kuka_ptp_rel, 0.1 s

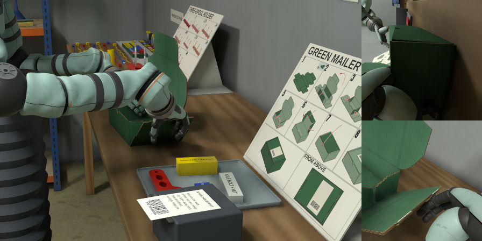R joints 21 52 -30 96 96 -55 16, 450 -216 59, -17 43 -89, 90 44 4, 46, tips 13 9 105, 18 68 105, 4 69 105. L joints 4 27 -26 110 56 -49 -56, 422 112 24, 65 -5 -76, -11 98 -16, 4, tips 17 -30 104, 16 -47 105, 4 -48 105. Torso joints 350. Base. Camera 284 -1376 446, 16 94 -29, 99 -17 0

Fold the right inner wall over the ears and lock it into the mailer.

R: PTP_REL {A1 0.25, A2 -0.45, A3 0.94, A4 0.32, A5 3.25, A6 -0.96, A7 -6.75}
R: GRIP(46.5)
L: GRIP(0.0)
